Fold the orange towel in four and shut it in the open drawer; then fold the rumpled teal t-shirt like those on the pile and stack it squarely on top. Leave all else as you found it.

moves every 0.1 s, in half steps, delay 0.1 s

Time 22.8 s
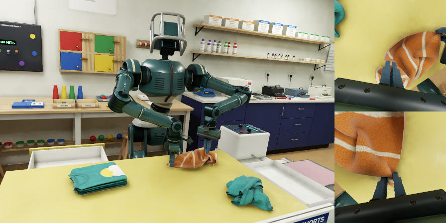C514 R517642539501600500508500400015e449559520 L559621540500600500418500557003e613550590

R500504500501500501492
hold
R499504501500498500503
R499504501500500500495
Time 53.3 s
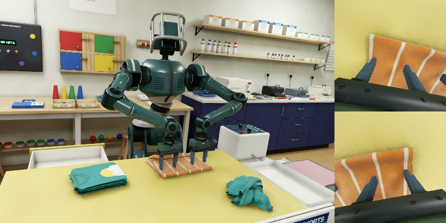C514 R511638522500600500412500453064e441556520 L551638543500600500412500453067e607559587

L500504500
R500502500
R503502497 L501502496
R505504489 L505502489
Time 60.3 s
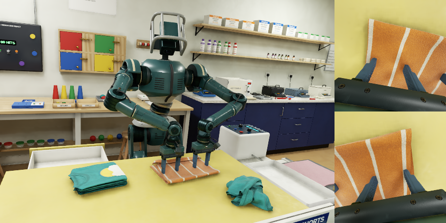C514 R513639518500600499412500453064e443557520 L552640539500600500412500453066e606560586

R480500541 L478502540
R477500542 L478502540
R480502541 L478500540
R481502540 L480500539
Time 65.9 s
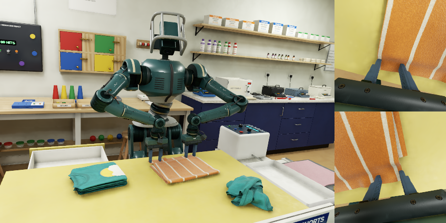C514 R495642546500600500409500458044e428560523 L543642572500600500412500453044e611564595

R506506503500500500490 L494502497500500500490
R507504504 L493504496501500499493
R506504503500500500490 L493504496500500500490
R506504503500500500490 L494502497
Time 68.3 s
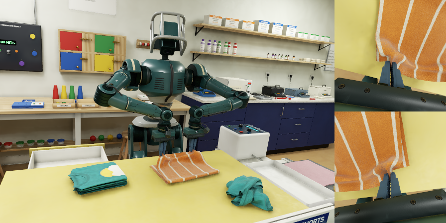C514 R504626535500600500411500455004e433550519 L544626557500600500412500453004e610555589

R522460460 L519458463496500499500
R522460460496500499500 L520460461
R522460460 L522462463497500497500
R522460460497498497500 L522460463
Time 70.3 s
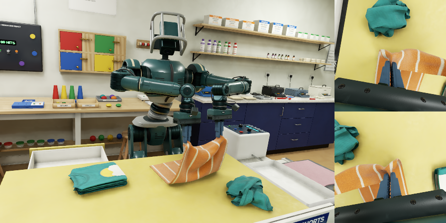C514 R528592488508599485411500455004e452536517 L568593512508598484412500453004e607537581

R524546454491500495500 L522546457493500496500
R519546466491500495500 L518544467493500496500
R507542484496500499500 L508542486
R499538504 L496538504500500500500
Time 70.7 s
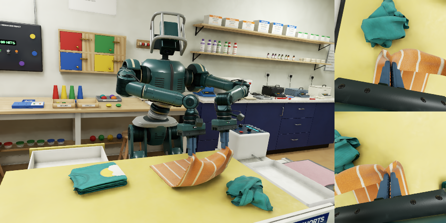C514 R533602479510597480411500455004e457541518 L572602504511597480412500453004e604542579

R486534526504500501500 L486534526504500504500
R477534544509500503500 L478532543507500504500
R473532554510500504500 L473532554510500504500
R470530557509500505500 L470534557510500504500
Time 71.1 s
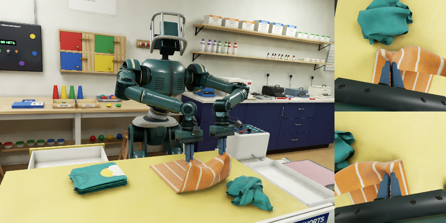C514 R530609484509598483411500455004e454544518 L569609509509598483412499453004e605545581

R470532557509498505500 L472532556509500505500
R473532552510498504500 L473532552509500505500
R476530549510500504500 L476530549509500505500
R476530549509500505500 L474530547509500503500
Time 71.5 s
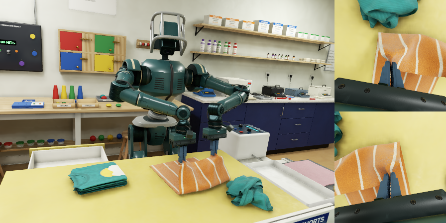C514 R523617497505599490411500455004e447547518 L563617522505599490412499453004e608549584

R474530550509500505500e482508502 L474530547509500503500
R474528550509500503500e482508502 L476530549509500505500
R476528549509500503500e484510502 L476530549509500505500
R474530547507500504500 L476530546507500504500
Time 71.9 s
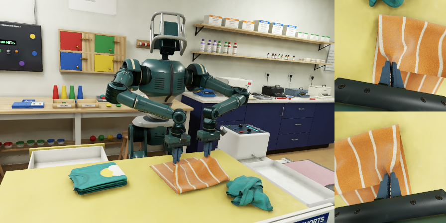C514 R518622507503600496411500455004e444549518 L558623531502600495412499453004e608552586

R477530547507500504500 L476530546506500503500
R476528546 L476530546504500501500
R477530547 L476530549
R477530547 L476530546
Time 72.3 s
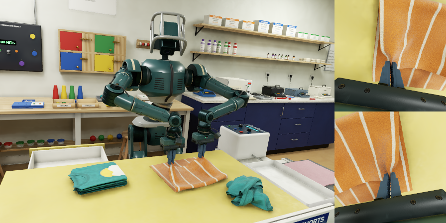C514 R513629517500600500410500456004e441552519 L552629541500600500412500453004e609556588

R476528546 L476530546
R476528546 L477528544
R477526547 L477526544
R478522543 L478522543e497512503
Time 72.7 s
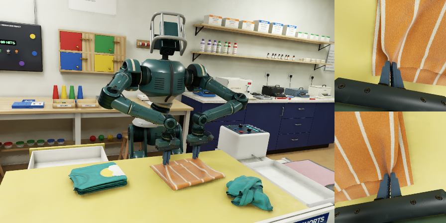C514 R507636528500600500410500455004e436556520 L546636553500600500412500453004e609561590

R484516531 L482516533
R489510520 L489510520
R495504511 L496506510
L499502504
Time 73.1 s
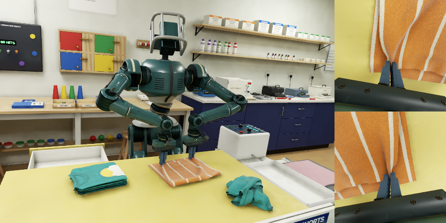C514 R504639534500600500410500455004e435558521 L543639559500600500412500453004e608563590

hold
hold
R497496500501498501500 L499494501
R496490502500496500500 L497488503500498500500
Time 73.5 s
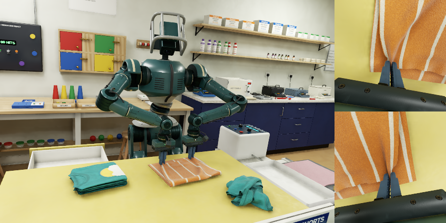C514 R504639535500600500411500455004e435558521 L543639559500600500412500453004e608563590

R494484503500494500500 L496484507
R492482506500492500500 L493484510500496500500
R492488509500494500500 L490488510
R492496509500496500500 L490496510500498500500
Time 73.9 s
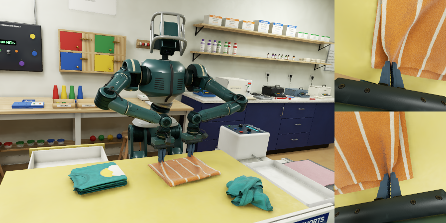C514 R502636536500600500413500451004e433556521 L541636561500600500413500451004e608562590

R493508507500496500500 L492508512
R494516506 L492518512
R496518504 L493518507
R497514503 L496514504
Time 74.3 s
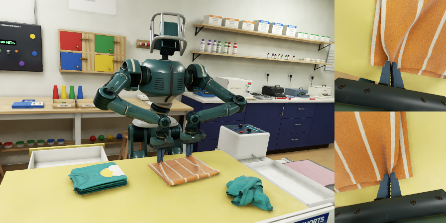C514 R501638537500600500413500450004e432557521 L540639563500600500413500451004e607564590

R499508501 L499508501
hold
hold
L500500500
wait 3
R497502503 L500502503501498499500
R496502504500500500516 L500504506501498499516
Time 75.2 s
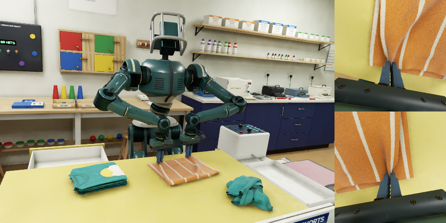C514 R501639538500600500413500450004e432558521 L540640564500600500413500451004e607565590

R492504500 L504506510
R484502493500500500537 L513504512500500500538
R479502491 L519502512
R480500489 L520500511
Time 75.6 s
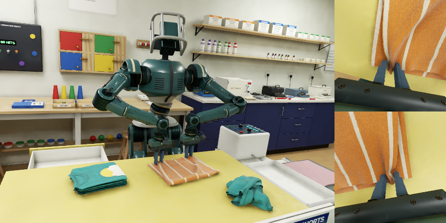C514 R498640537500600500413500450030e429557522 L541641566500600500413500450029e609565593

R486498492 L514498508
R491494495500498500500 L510494504500502500500
R494488497500496500500 L507486501500504500500
R496480499500494500500 L504478501500506500500
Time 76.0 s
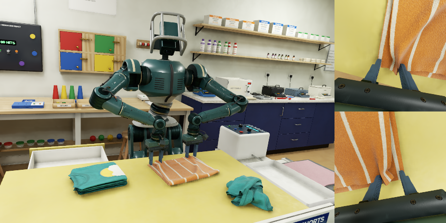C514 R495639535500600500414500449044e426556522 L544640567500600500413500451044e611563594

R497472497500494500500 L503470500500506500500
R497468497500496500500 L506466500500504500500
R497468497501494501500 L507466498500506500500
R494470497500494500500 L507468498500508500500
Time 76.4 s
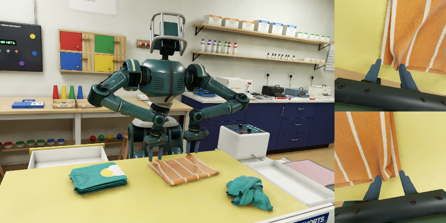C514 R495633535500600500416500446044e424552522 L545633567500600500411500454044e613559595

R496474496500492500500 L507472501501510499500
R494476497500490500500 L508476500501512499500
R496476496500490500500 L510476498500514500500
R496478496500490500500 L511476500500516500500
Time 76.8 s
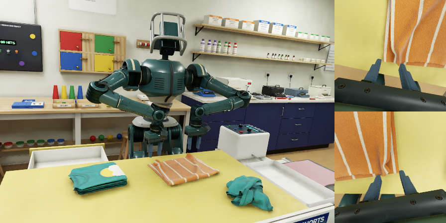C514 R493627534500600500420500440044e422549522 L547627567500600500407500462044e615555595

R494478497500490500500 L511476500500516500500
R493478496500490500503 L511476500500514500503
R494478494500490500500 L514476500500514500500
R494476494500490500500 L514478500500516500500
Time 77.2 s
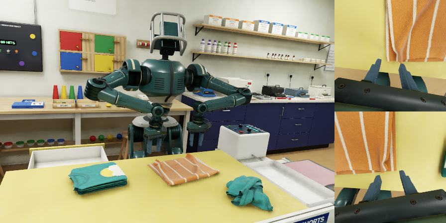C514 R492623534500600500424500435047e421547522 L549622567500600500404500472047e617552597

R493476496500490500500 L516478498500516500500
R493478496500490500500 L516478498500514500500
R493478493500490500500 L517478500500514500500
R493478493500490500500 L518478498501514499500
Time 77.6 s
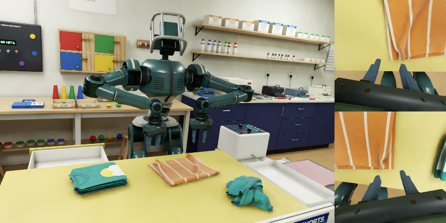C514 R491617532500600500430500429047e418543522 L553617567500600500401500484047e620547600

R493480493501490501500 L518478498501516499500
R493480493500490503500 L520478497500514500500
R493478493500490500500 L521480498500514500500
R491478495500490500503e492480503 L521480498500516500503
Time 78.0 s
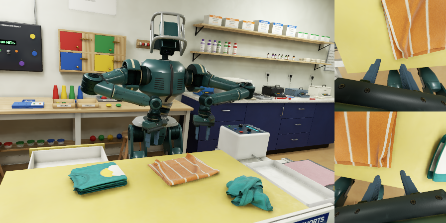C514 R489612531500600500435500424047e416540523 L557612566500600500400500495047e622544603

R491480492500490500500 L521480498500516500500
R493482493500490500500 L524480498500514500500
R493482493500490500500 L524482498500514500500
R491482495500492500500 L521484498501514499500
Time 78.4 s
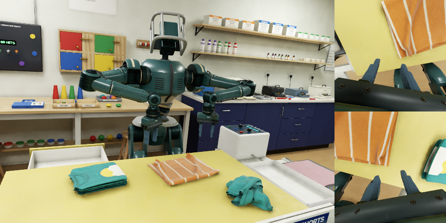C514 R487608529500600500442500419050e414537524 L562607566500600500400500507050e624540608

R493486493500494500500 L516488498501510499500
R496492496500496500500 L511492500500506500500
R499496499500498500500 L506496500
hold
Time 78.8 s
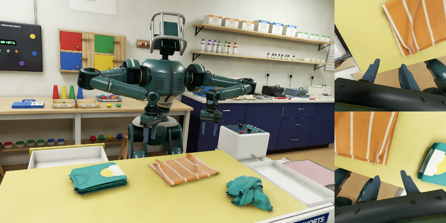C514 R486605528500600500445500417050e412536524 L565605566500600500401500514050e625539610

hold
hold
R504504501500502500500 L494504497500496500500
R510510504500506500500 L483508495500492500500
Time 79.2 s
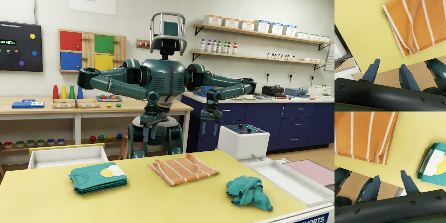C514 R486605528500600500445500417050e412536524 L565605565500600500401500513050e625539609

R517518508500510500500 L469516492500486500500
R526524511500514500503 L460522490500480500503e479512458
R529526511500518500500 L457526490500476500500e475514454
R529530511500518500504 L456530488500474500503e472520454
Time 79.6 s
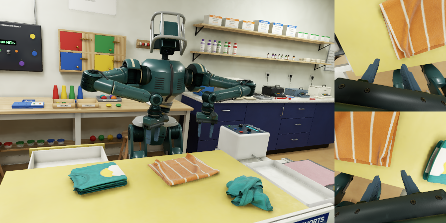C514 R491610530500600500436500423053e418539522 L557610563500600500400500499053e621542601

R526532511500518500500 L459530488499474501500e474522461
R523532511500518500500 L462530491499476501500
R521532509500518500500 L466532492500476500500
R520532508500518500503 L469534492500476500503
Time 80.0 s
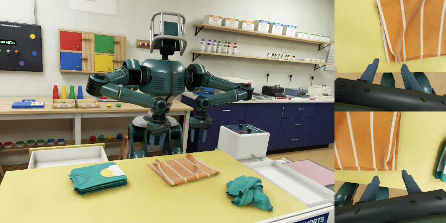C514 R497617533500600500426500432055e425543520 L549617561500600500402500480055e615547593

R519534507500516500500 L474536492499476501500
R516536507500516500500 L477536495499474501500
R513536507499518499500 L482536496500474500500
R509536505499518499500 L484538496500476500500
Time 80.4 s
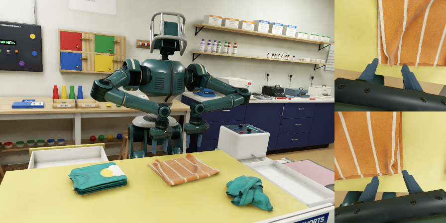C514 R500625534500600500418500442058e429549520 L543625560500600500408500462058e611553589

R507538504500516500500 L489540497500478500500
R506540503500512500503 L493542499500484500503
R503546500 L497548500500492500500
R501548501500502500500 L497552500
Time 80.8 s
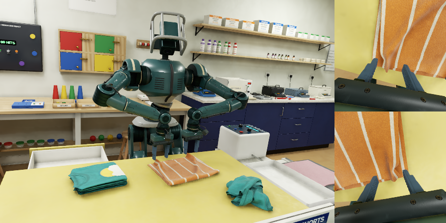C514 R501634535500600500413500450061e432554520 L542634560500600501413501450061e608560588

R500538500 L499542501
R494524497 L504526504499500501500
R480510492 L520512514
R463504487 L534504522
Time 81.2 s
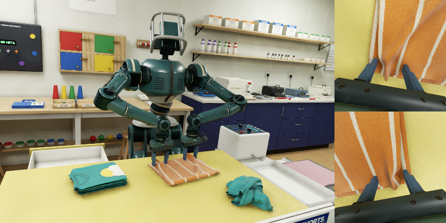C514 R500640534500600500413500450061e431557521 L543641561500600500413500450061e608562591

R453500483 L542500529
R450500483 L546500530
R449500481 L546500530
R450500483 L544500529
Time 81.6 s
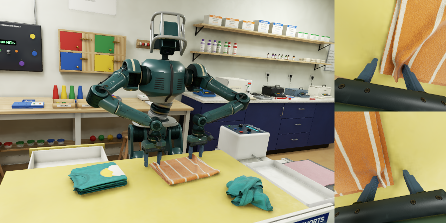C514 R489640530500600500413500450061e421554523 L552641567499600500413499450061e616560600

R456502483 L542502526
R466500487 L534500519
R477486492500496500500 L527488512501502499500
R484472496500492500500 L523472505500506497500
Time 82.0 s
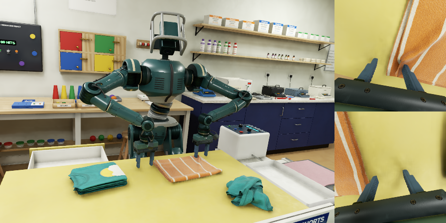C514 R481639527500600500414500449061e413552526 L560639571500600500413500451061e621557607

R490460499500492500500 L517458500499506499500
R493452499500492500500e489468500 L513448495500508500500
R496454502500488500500e489470500 L511450494501514499500
R497458503500484500500 L510456493501520499500
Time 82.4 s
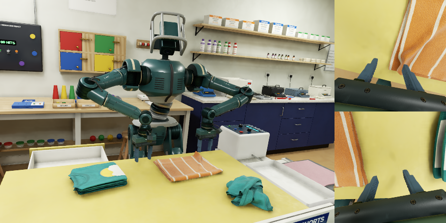C514 R480630527500600500418500443061e410546527 L563629571500600500410500457061e623551609

R502460504500484500500 L510458493500524500500
R502458504500484500500 L510458490500526500500
R500460508501482501500 L512458487500526500500
R502460510501482501500 L511458486500526500500
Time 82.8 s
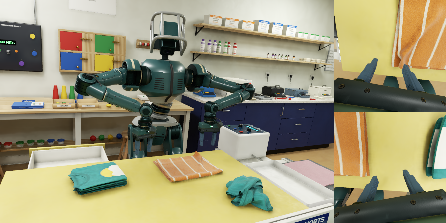C514 R480621529500600500426500433061e408542527 L566620569500600500403500475061e625545611

R504460510500484500500 L511460483501526499500
R505460513500484500500 L511460480501526499500
R506460514500482500500 L509460479500526500500e501468496
R507460515500482500500 L511460477500526500500e501468496
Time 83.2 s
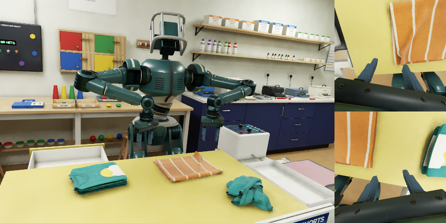C514 R480613531500600500434500425061e408539527 L568612565500600500400500493061e625542610

R512460517500484500500 L512462476500524500500e501478499
R512464517500486500500 L511464477501524501500
R509472511500488500500 L508472483500518500500
R504484510500492500500 L505484489500510500500
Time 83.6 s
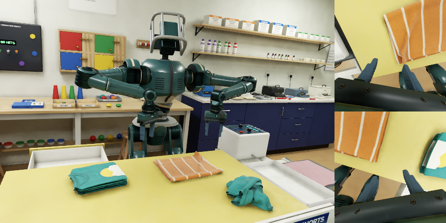C514 R483604535500600500444500417061e409535526 L570604560500600500401500512061e625535610

R504492504 L503494494501504499500
R501498501 L501498499
L500500500500500500500
hold
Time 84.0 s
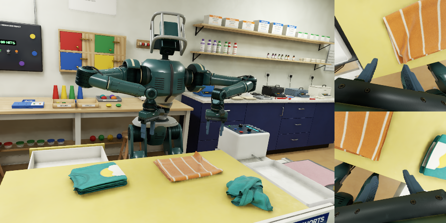C514 R483603535500600500445500416061e409535526 L571603559500600500401500514061e625535609

R501500499 L497500500
R510500490501502501500 L492502500499498499500
R522500480501504501497 L480506500497494500497
R542502462501508501500 L462514499497490500500
R555504448501514501500 L449518498497486500500
